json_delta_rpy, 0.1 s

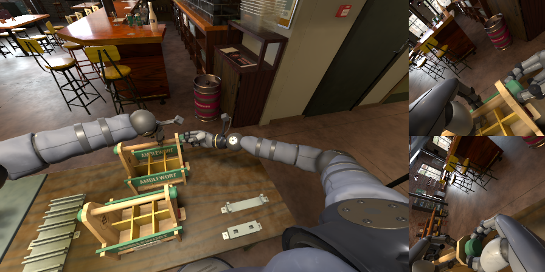R 579 -109 240, 13 99 0, 88 -12 -46, 30, tips 15 23 125, 24 67 126, 7 70 125, -10 40 66, -22 40 59. L 594 -17 245, 0 0 -100, -99 14 0, 12, tips 15 -30 124, 23 -57 125, 8 -57 125, -10 -41 57, -21 -40 52. Base. Camera 125 -30 721, 65 -26 -72, -37 -93 0

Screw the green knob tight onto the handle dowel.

{"right": {"grip": 0.15, "thumb": {"thumb_x": 0.9, "thumb_y": 10.1, "thumb_z": -1.7}, "index": {"index_x": -0.6, "index_y": -1.5, "index_z": -1.0}, "middle": {"middle_x": -0.5, "middle_y": 1.2, "middle_z": -0.3}}, "left": {"grip": 0.00, "little": {"little_x": -0.5, "little_y": -1.2, "little_z": -1.0}}}
